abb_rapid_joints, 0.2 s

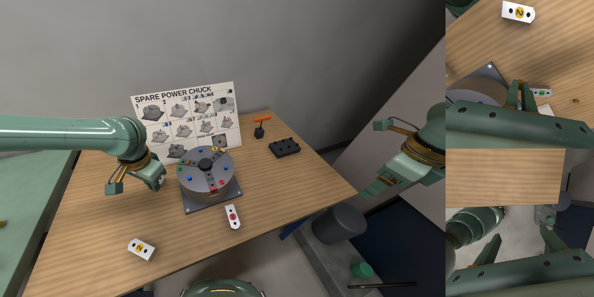R joints 116 87 -103 128 -124 114 -28, 350 -384 197, 0 0 -100, 52 -86 0, 80. L joints 109 52 -113 126 114 -89 77, 385 217 120, -1 1 -100, 38 92 0, 9. Torso joints 319. Base. Camera 154 1 535, 69 1 -72, 1 -100 0
T_ROB_R: MoveAbsJ [116.3,86.8,-103.4,128.0,-123.8,114.4,-27.7], vmax, fine, tool0;
T_ROB_R: g_MoveTo 79.8;
T_ROB_L: MoveAbsJ [108.9,52.3,-113.2,126.3,113.9,-89.3,76.6], vmax, fine, tool0;
T_ROB_L: g_MoveTo 8.7;
Set_torso [318.6];
Set_base [0.0,0.0,0.0];

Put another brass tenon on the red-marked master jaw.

T_ROB_R: MoveAbsJ [116.3,86.9,-103.4,128.0,-123.7,114.4,-27.8], vmax, fine, tool0;
T_ROB_L: MoveAbsJ [108.0,42.8,-109.8,122.7,116.5,-89.8,68.6], vmax, fine, tool0;
T_ROB_L: g_MoveTo 0.0;
Set_base [0.1,0.1,0.0];
